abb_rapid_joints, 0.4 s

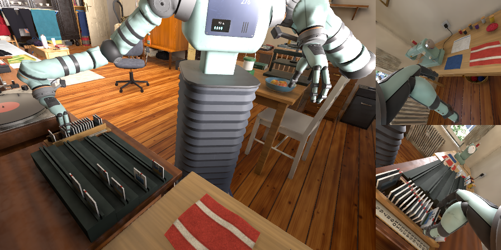R joints -19 42 39 72 115 -103 -60, 185 -600 822, -1 -1 -100, 74 68 -1, 34, tips 13 7 104, 13 69 105, 5 38 52. L joints 49 40 -41 136 94 -147 131, 389 113 1060, 0 0 -100, -100 0 0, 81, tips 13 10 103, 18 -89 104, 3 -90 105. Torso joints 328. Base. Camera 807 -256 1217, -84 15 -52, 13 99 7
T_ROB_R: MoveAbsJ [-19.0,42.0,38.8,71.8,115.0,-102.7,-60.5], vmax, fine, tool0;
T_ROB_R: g_MoveTo 34.3;
T_ROB_R: Set_thumb [13.1,6.6,104.3];
T_ROB_R: Set_index [12.7,69.1,105.5];
T_ROB_R: Set_middle [5.4,38.0,52.2];
T_ROB_L: MoveAbsJ [48.9,39.6,-41.3,135.6,93.8,-147.0,131.2], vmax, fine, tool0;
T_ROB_L: g_MoveTo 80.6;
T_ROB_L: Set_thumb [12.7,10.3,103.3];
T_ROB_L: Set_index [17.8,-89.1,104.3];
T_ROB_L: Set_middle [3.5,-89.6,105.2];
Set_torso [328.3];
Set_base [0.0,0.0,0.0];

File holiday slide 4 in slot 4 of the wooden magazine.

T_ROB_R: MoveAbsJ [-19.6,42.2,38.7,78.0,115.5,-103.3,-54.2], vmax, fine, tool0;
T_ROB_R: g_MoveTo 40.2;
T_ROB_R: Set_thumb [13.1,3.0,104.3];
T_ROB_R: Set_index [12.7,74.8,105.5];
T_ROB_R: Set_middle [5.4,37.0,57.3];
T_ROB_L: MoveAbsJ [48.9,39.6,-41.2,135.6,93.8,-147.0,131.1], vmax, fine, tool0;
Set_base [0.0,-0.1,0.0];
